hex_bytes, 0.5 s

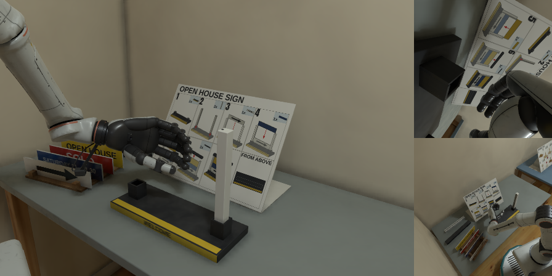R -69 343 743, 82 22 -53, 52 10 85, 37, tips 22 37 177, 30 96 178, 5 95 178, -18 97 173, -39 99 155. Base. Camera 467, 1 34 94, 100 -2 0

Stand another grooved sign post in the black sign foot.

907A902DF7E4B6C84ABA3800800800800800800800800800800800800800800800800800800
